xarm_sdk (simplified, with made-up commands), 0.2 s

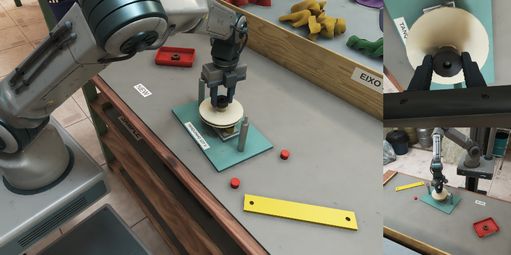R 538 -175 125, 0 0 -100, 91 -41 0, 39. Base. Camera 15 -579 661, 50 51 -70, 71 -70 0
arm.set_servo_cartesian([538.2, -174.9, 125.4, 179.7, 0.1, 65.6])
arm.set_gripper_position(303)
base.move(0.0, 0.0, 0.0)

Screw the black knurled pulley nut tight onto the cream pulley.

arm.set_servo_cartesian([538.1, -175.0, 125.5, 180.0, -0.5, 38.1])
arm.set_gripper_position(0)
